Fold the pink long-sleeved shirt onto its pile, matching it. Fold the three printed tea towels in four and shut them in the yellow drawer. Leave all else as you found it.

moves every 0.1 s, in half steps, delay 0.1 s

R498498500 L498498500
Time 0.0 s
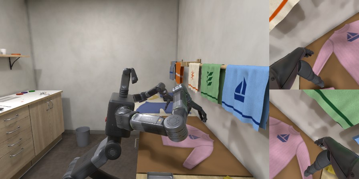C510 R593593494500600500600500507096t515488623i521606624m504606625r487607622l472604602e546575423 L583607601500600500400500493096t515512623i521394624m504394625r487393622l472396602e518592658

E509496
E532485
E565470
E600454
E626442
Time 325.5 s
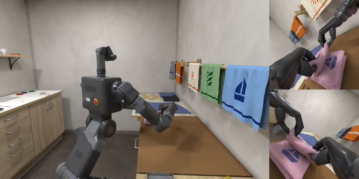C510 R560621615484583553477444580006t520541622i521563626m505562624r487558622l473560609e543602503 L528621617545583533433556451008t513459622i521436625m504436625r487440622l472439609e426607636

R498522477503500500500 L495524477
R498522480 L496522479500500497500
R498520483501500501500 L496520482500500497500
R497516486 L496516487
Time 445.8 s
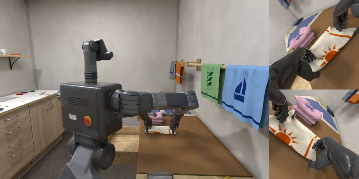C510 R575639555501600505510495599044t515518625i521576625m504576626r487576622l472579609e570552460 L527639563502600505457505410043t515483624i521424626m504424625r487423622l472422609e436597538

R498524504 L499522503
L498510501
R497504499 L497504499
hold
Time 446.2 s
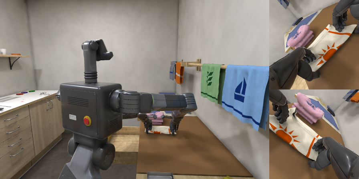C510 R575642555501600505510495599043t515517625i521576625m504575625r487576622l472579609e569556462 L528643564503600505457506410043t515482624i521425626m504424625r487423622l472422609e436598537

Li500499500
Rm501501500
Rt500501500
hold
Rt500502500i500499500m500499500r500495500l500495500 Lt500499500i500501500r500504500l500504500
Rt501509499i500496500m500498500r500494500l500493500 Lt501494499i500504499m500502499r500507500l500506500
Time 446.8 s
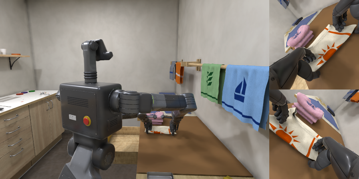C510 R575642556501600505510495599043t515517625i521576625m505576625r487576622l472579609e569556462 L528643564503600505457505410043t515482624i521424626m504424625r487423622l472422609e436598537

Rt501516497i499492499m500496499 Lt501487498i500508499m500504499
Rt502521495i499489498m500494499r500497500l500497500 Lt502480496i499510498m500506499
Rt499496501i500501500m500500501r500503500l500503500 Lt501482496i499509498m500505499r500502500l500502500
Rt499489502 Lt500492499i500506499m500504500r500503500l500504500
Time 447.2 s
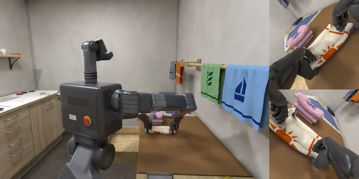C510 R575643556501600506510494599021t516534621i520568624m504571624r487570622l472572609e569556462 L528643564503600505457506410022t516468622i521432624m504429624r487430622l472428609e436598537

Rt498485503i501506501m499503501 Lt499501501r500504500l500505500
Rt500494501i500505501m499503501 L497500499t499505502i500500501m500502501r500505500l500505500
Rt500499500i500502500m500501500r500497500l501498500 Lt499505502
Rt500505499i500498500m500499500r500493500l501494500 Lt500506502i500498501r501500500l501500500
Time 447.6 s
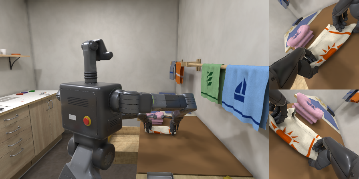C510 R575642556501600506510494599037t515521624i521573625m504573625r487574622l472576609e569556462 L528643564503600505457506410018t516466622i521435624m504431624r487435622l472433609e436598537

Rt501512498i500494499m500497499 Lt500508502i500495501m500499501r500495500l500496500
Rt501518496i500491498m500495499l500496500 Lt500509501i500494501m500497501r500493500l500493500
Lt499508501i500494501
Rt500506499i500495500m500497500r500499500l500498500 Lt499508501i500495501
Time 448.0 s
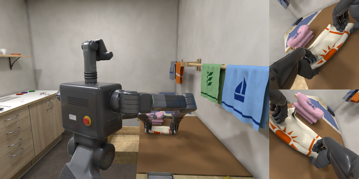C510 R575643556501600506510494599019t516534622i521567624m504569624r487567622l473570609e569556462 L528643564503600505457506410027t515473624i521432625m504431625r487430622l473428609e436598537

Rt500502500i500497500m500497500r500498500l500497500 Lt500502500i500498500m500499500r500502500l500502500
Rr500497500 Lt500502500i501501500m500501500r500502500l500502500
Rt500504499i500496499m500496500r500497500l500497500 Lt500499500i501503500m500503500r500503500
Rt500506498i500495499 Li500501500m501500500r500504500l500504500
Rt500506499m500497500r500498500l500498500 Lt500492499i500503500m500501500
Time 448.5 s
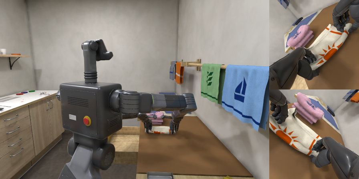C510 R575643556501600506510494599013t516537621i521564624m504567624r487564622l473566609e569556462 L528643564503600505457506410030t515475624i521431625m504430625r487431622l473429609e436598537

Rt500503500i500497500l500498500 L497504499t501485496i499507498m500503499r500503500l500504500
R498504497t500503500i500497500m500497500r500498500l500498500 Lt502481495i500509498m500505499
Rt500506498i500495499m500496499r500498500l500498500 Lt501486496i500509498m500505499r500502500l500502500
Rt500505498m500496499r500497500l500498500 Lm500504499r500502500l500502500
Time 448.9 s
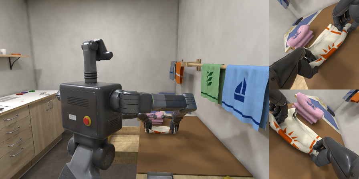C510 R575643556501600506509494599007t517541621i521561624m504565624r487562622l472564609e569556462 L528643564503600505457506410013t516463621i521436624m504433624r487435622l473433609e436598537

Rt499501500i500497500m500497500l500498500 Lt500495499i500505499m500504499r500503500l500503500
Rt500505498i499495499m500496499 Li499505499m500504500r500503500l500503500
Rt500507498i499494499r500499500l500499500 Lt500495499i499505499m500504500l500503500
Rt500509497m500496499r500498500l500499500 Li500506499m500504500r500502500
Ri500494498l500499500 Lt500494498i500506498m500505499r500503500l500502500
Ri500493498m501496500l500498500 Li500507498l500502500
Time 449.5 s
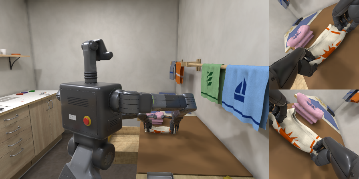C510 R575643556501600506509494599002t516543621i520559624m504561624r487559622l472561609e569556462 L528643564503600505457506410002t517456620i521440624m504437625r487439622l473438609e436598537

Rt501509497m501496499r500498500 Lt500493498m500505499l500502500
R497506495i500492498 Lr500502500
R497506495m500496499l500499500 Li500507498l500501500
Rt500510496m500495499 Lt500492497i500508498m501505498r500502500l500502500
Rl500499500 L496506500
Rt500511496i499492497r500499499 Lm500505498r500502499
Rl500499500
Ri500491497m500495498r500499500 Lm500505499
Li499508497
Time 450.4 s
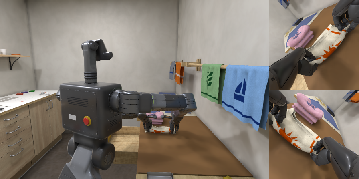C510 R575642556501600506510494599002t517543622i521559625m504560625r487556622l472557609e569556462 L528643564503600505457506410001t518456621i521441625m504439625r487443622l473442609e436598537

Ri500491497
Lm500505498r500502500l500501500
hold
L496504498
R498500497 L496498500
R499490498500500500500 L497490502
R501480502502500499500r500499500 L496478505502500499500i500509497
R500468504504500500500 L496468505t500491497
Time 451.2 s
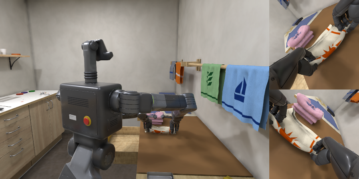C510 R575642556501600506509494599001t517543622i521559625m504559624r487556622l472557609e569556462 L528642565503600505457506410000t517456621i520441625m504440624r487444622l473443609e436598538

R499458505504500500500t500511495l500499500 L494458506505500497500
R499450505504500500500 L495452508m501504499
R498446504506500499500e507470491 L493448509505500497500t500491496l499501500
R497442502506502499500 L495444508505500497500m500505499r500501500
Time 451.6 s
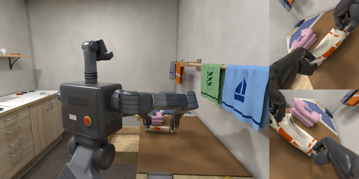C510 R575634557501600509509491599001t517543622i521559625m504559624r487555622l472557609e570553460 L527635566504600508457509410000t517456621i521441625m504441625r487445622l473443609e435597539

R494440501509502499500 L492440507508500498500t500490496i500510497
R491438501509502499500 L491438505508502498500e496480521
R490438499509502499500 L489438504507502496500
R486438499506502499500 L488440503507504496500i499511497m501505498r500501500l500501500
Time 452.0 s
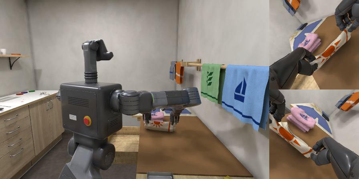C510 R575623558502599514511486598001t517543622i521559625m504559624r487555622l472556609e572547457 L527624568506599512456514411000t518456621i522441625m504442625r487445622l472444609e434594542

R483440499508504498500 L486442504507504496500
R481444500509504499500 L484444505508504498500t499489496
R479450501507506500500 L481450507507504496500t499488495i499511496m500505498r500501500l500501500
R475452501506506499500 L479454508505506497500
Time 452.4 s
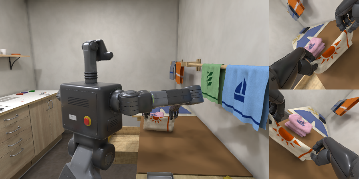C510 R572613558503598520513480597001t517543622i521559625m504559624r487555622l472556609e573543452 L524613569509598517455519413000t518456622i521442626m504442625r487446622l472444609e432591546

R467458503503508498500e501490497 L471458515505508497500
R458460504503510498500e500490500 L466460520503510498500m500505498e464486526
R450462506504512500500e499492505 L458462523503512498500e456484528
R446460507504512500500 L455462527503512498500r500501500
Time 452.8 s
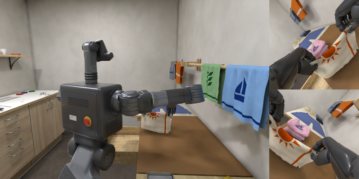C510 R566605559505597522518478596001t517543622i521559625m504559624r487555622l472556609e573541451 L519605572512597519450523416000t517456622i521441626m504443625r487447622l472445609e427590550

R443470506504512500500 L451468527503512498500t500487495l500501500
R443470506503512498500 L452470529503512498500
R443476506502512499500 L451476527501512497500
R444478508502512499500 L452480529501512497500i500512496m500506498
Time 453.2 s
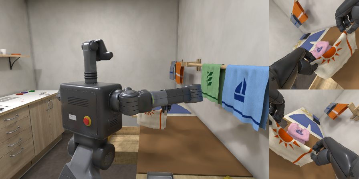C510 R556599560507597524526475593001t516543621i521559625m504559624r487555622l472556609e573541453 L511599577514597521444525421000t518456622i521441626m504442625r487448622l472446609e417587555

R444482508500512500500 L452482529500512500500
R444484508500512500500 L452482529500512500500
R446486507500512500500t501511496e484490540 L454484528500512500500m501506497r500501500l500501500
R450488506500512500500 L457488525500512500500t499486494i499513495
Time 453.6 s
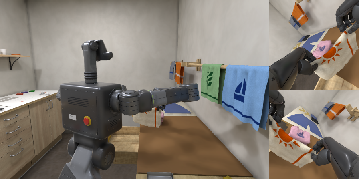C510 R546596562509597524533474591001t516543621i521559625m504559625r487555622l472556609e571541458 L502596583517597520438526426000t518456622i522441626m503443626r487448622l472446609e407586557

R453490507500510500500 L460490523500512500500
R461492505500508500500i499490497 L466492520500510500500
R467496503499506498500 L472494516500508500500
R475496501500506500500 L478494511e473490505
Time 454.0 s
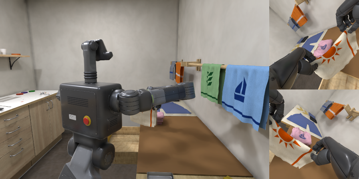C510 R538595563510597524539474588001t516543622i521559625m504559625r487555622l472556609e568540465 L495595587518597518433526431000t518456622i522441626m504443626r487449622l472447609e397585559

R484498500500504500500t501512495m500495498r500499499 L487496505500502500500
hold
R499498498
L501498497
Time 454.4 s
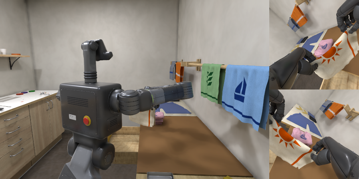C510 R535595564511597523541474587001t516543622i521559625m504558625r487554621l472556609e567540468 L493595588518597518432526432000t518456622i522441626m504443626r487449622l472447609e394583559

hold
hold
hold
R501498497 L499496494
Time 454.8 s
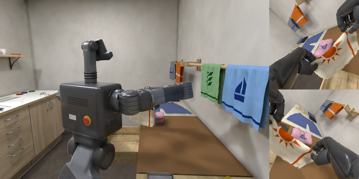C510 R535595564511597523541474587001t516543622i521559625m504558625r487554621l472556609e567540468 L493595588518597518432526431000t518456622i522441626m504443626r487449622l472447609e394583559

hold
hold
hold
hold
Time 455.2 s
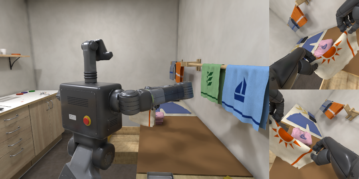C510 R536595564511597523541474587001t516543622i521559625m504558625r487554621l472556609e567540467 L493594588518597518432526431000t518456622i522441626m504443626r487449622l472447609e394583559

hold
hold
hold
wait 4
B498502497
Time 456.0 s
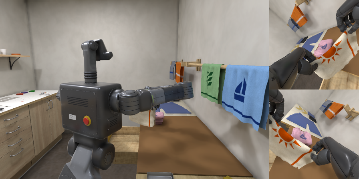C510 R536595564511597523541474587001t516543622i521559625m504558625r487554621l472556609e567540467 L493594588518597518432526431000t518456622i522441626m504443626r487449622l472447609e394583559

B494508488
B487517474
R493494497 B480527459
B474535448
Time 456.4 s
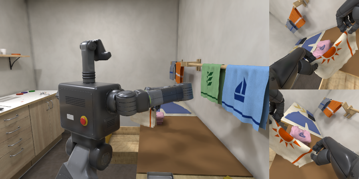C510 R536595558512597523546475585001t516543622i521559625m504558625r487554621l472556609e563540463 L495595584519597517428525435000t518456622i522441626m504443626r487449622l472447609e394583560

B468542437
B465547430
B464551425
B462554421
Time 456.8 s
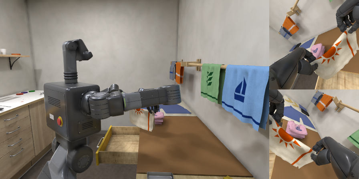C510 R530594538516597520560474576001t515543622i521559625m504558625r487554621l472556609e542539441 L495594571522597513418526449000t518456622i522441626m504443626r487449622l472447609e392583566

B463553421
B464550425
B467546431
B469542438
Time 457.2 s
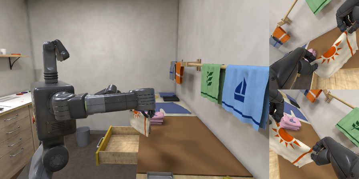C510 R520594516520597516575474560001t515543622i521559625m504559625r487554621l472556609e510540418 L493594556524597508409526469000t518456622i522441626m504443626r487449622l472447609e392583573

B475534449
B481526460
B487517473
B494508488
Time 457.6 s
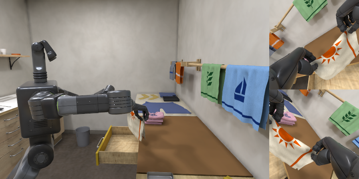C510 R511594503523597513583474549001t515543622i521559625m504559625r487554621l472556609e485540407 L490594547525597504405526482000t518456622i522441626m504443625r487449622l472447609e393583579

B499505495
B501510493
B501520486
L492498508 B502530480
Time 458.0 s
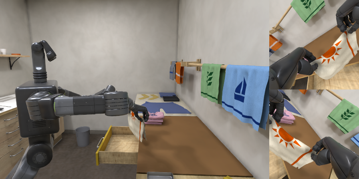C510 R512595501522597513585474547001t515543622i521559625m504559625r487554621l472556609e480540406 L491595546525597504405525484000t518456622i522441626m504443625r487449622l472447609e393583581

B503539474
B503546469
B504552464
B505558459
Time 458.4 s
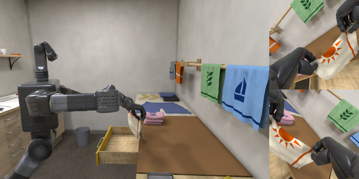C510 R507594508524597511588474540001t515543622i521559625m504559625r487555621l472556609e471540413 L491594554526597502404526492000t518456622i522441626m504443625r487449622l472447609e396583594

B506562456
B506565455
B506567453
B506567453
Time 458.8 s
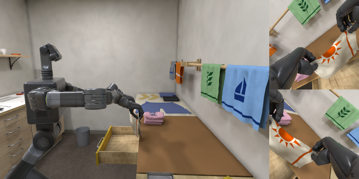C510 R504595515525597508592474529001t514543622i521559625m504559625r487555621l472556609e456540425 L493594563525597499403526504000t518456622i522441626m504443625r487449622l472447609e404583614

B506568452
B506564455
B505562456
B505557460
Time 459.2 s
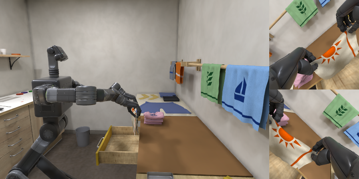C510 R501595524525597504595474516001t514543622i521559625m504559625r487554621l472556609e441540441 L496594572525597495405526517000t518456622i522442626m504443625r487449622l472447609e415583635

Rl500499500 B504552464
B504545469
B503538473
B502529479
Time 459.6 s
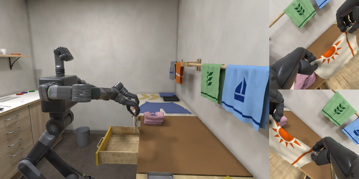C510 R499595530526597501596474506001t514543622i521559625m504559625r487554621l472556609e431540455 L500595579524597492407526527000t518456622i522442626m504443625r487449622l472447609e426583650

B501522485
B500512492
hold
hold
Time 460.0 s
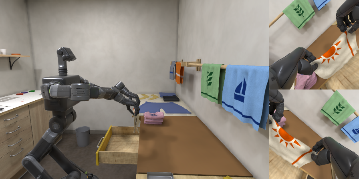C510 R499595533526597500597474503001t514543622i521559625m504559625r487554621l472556609e427540461 L501595582524597492408526530000t518456622i522442626m504443625r487449622l472447609e431583657

hold
R498498500
hold
hold
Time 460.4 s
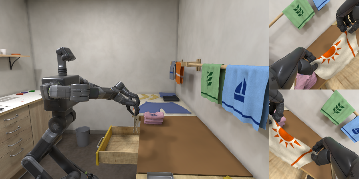C510 R499595532526597501597474502001t514543622i521559625m504559625r487554621l472556609e427540461 L501594581524597492408526530000t518456622i522442626m504443625r487449622l472447609e431583657

hold
hold
hold
hold
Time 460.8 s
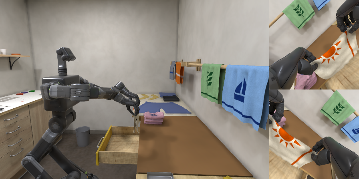C510 R499595532526597501597474503001t514543622i521559625m504559625r487554621l472556609e427540461 L501594581524597492408526530000t518456622i522442626m504443625r487449622l472447609e431583657

hold
hold
hold
hold
hold
